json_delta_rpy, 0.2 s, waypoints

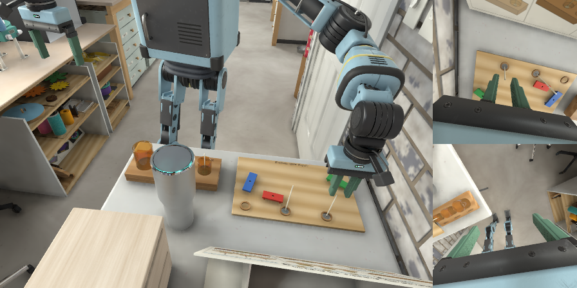R 418 -155 332, 0 0 -100, 0 -100 0, 110. L 423 615 122, 2 0 -100, 22 -98 1, 25. Base. Camera 915 471 620, -71 -26 -65, -35 94 2

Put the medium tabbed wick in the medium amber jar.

{"right": {"position": {"x": 0.1, "y": 0.0, "z": -0.2}}, "left": {"position": {"x": -3.1, "y": -2.7, "z": -17.0}}, "base": {"forward": -0.1, "left": 0.2, "turn_left": 0.0}}
